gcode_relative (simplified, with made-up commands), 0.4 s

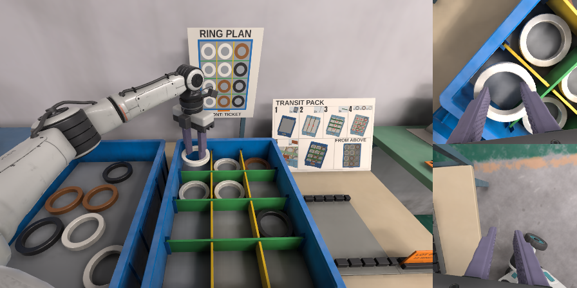R 370 -430 954, 0 0 -100, -96 -29 0, 28. L 576 347 876, 0 0 -100, -17 -99 0, 50. Base. Camera 148 41 1292, 72 38 -58, 47 -89 0

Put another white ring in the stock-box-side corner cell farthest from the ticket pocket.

T2 G91 G1 X-0.1 Y0.5 Z-12.8 A0.0 B0.0 C0.0 S51.4
